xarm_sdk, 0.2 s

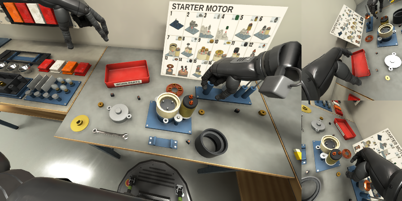R 393 -126 969, 1 1 -100, 68 74 2, 20, tips 15 22 124, 15 71 125, 6 43 74, -10 40 66, -21 39 59. L 459 277 1064, 0 -1 -100, -57 82 0, 94, tips 15 8 124, 23 -101 126, 7 -102 126, -10 -41 66, -22 -39 60. Base. Camera 137 14 1269, 53 12 -84, 18 -98 -2
right.set_servo_cartesian([392.5, -126.4, 969.5, 179.1, -0.2, 137.4])
right.set_gripper_position(178)
right.move_thumb(15.1, 22.3, 124.3)
right.move_index(15.4, 71.3, 125.3)
right.move_middle(6.2, 43.4, 74.3)
right.move_ring(-9.9, 39.9, 65.8)
right.move_little(-21.4, 39.2, 59.5)
left.set_servo_cartesian([459.2, 277.1, 1064.0, -179.8, -0.3, -145.2])
left.set_gripper_position(833)
left.move_thumb(14.9, 7.7, 124.3)
left.move_index(23.2, -101.0, 125.9)
left.move_middle(6.7, -101.6, 125.5)
left.move_ring(-9.8, -40.7, 66.3)
left.move_little(-21.5, -38.6, 59.7)
base.move(0.0, 0.0, 0.0)

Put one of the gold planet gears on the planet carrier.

right.set_servo_cartesian([395.1, -140.3, 923.3, 178.7, 0.1, 142.6])
right.set_gripper_position(177)
right.move_thumb(15.3, 22.2, 124.3)
right.move_index(14.8, 70.9, 125.3)
right.move_middle(5.9, 43.4, 74.2)
right.move_ring(-10.3, 39.9, 66.4)
right.move_little(-21.2, 39.1, 59.8)
left.set_servo_cartesian([459.1, 277.0, 1064.4, -179.8, -0.3, -145.2])
left.set_gripper_position(834)
left.move_thumb(15.0, 8.0, 124.8)
left.move_index(23.3, -101.0, 125.9)
left.move_middle(6.7, -101.8, 125.5)
left.move_ring(-9.9, -40.8, 66.3)
left.move_little(-21.3, -38.6, 59.7)
